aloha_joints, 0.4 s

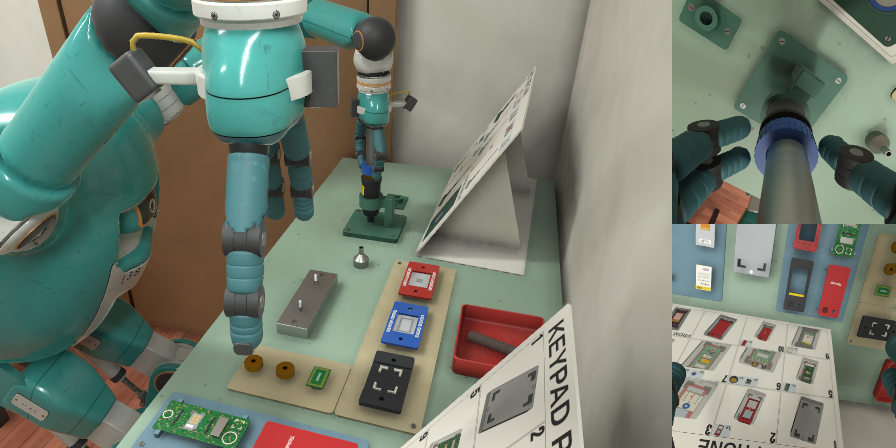R joints 165 35 98 53 52 111 30, 491 -490 357, 0 0 -100, 0 100 0, 126, tips 0 -75 146, 12 74 147, -12 74 147. L joints 143 69 -95 96 113 -88 162, 542 176 133, 0 0 -100, 30 -95 0, 44, tips 0 32 146, 12 -29 146, -12 -30 147. Torso joints 294. Base. Camera 563 -793 552, -8 87 -49, 100 9 -1
[2.495, 1.200, -1.665, 1.674, 1.965, -1.531, 2.836, 0.35, 0.000, 0.032, 0.146, 0.012, -0.029, 0.146, -0.012, -0.030, 0.147, 2.885, 0.607, 1.711, 0.932, 0.900, 1.937, 0.519, 1.00, 0.000, -0.075, 0.146, 0.012, 0.074, 0.147, -0.012, 0.074, 0.147, 0.294, 0.000, 0.000, 0.000]

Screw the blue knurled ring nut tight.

[2.499, 1.200, -1.660, 1.673, 1.969, -1.539, 2.829, 0.13, 0.000, 0.026, 0.145, 0.012, -0.026, 0.146, -0.012, -0.025, 0.146, 2.885, 0.606, 1.710, 0.933, 0.900, 1.937, 0.519, 1.00, 0.000, -0.075, 0.146, 0.012, 0.074, 0.147, -0.012, 0.074, 0.147, 0.294, 0.000, 0.000, 0.000]
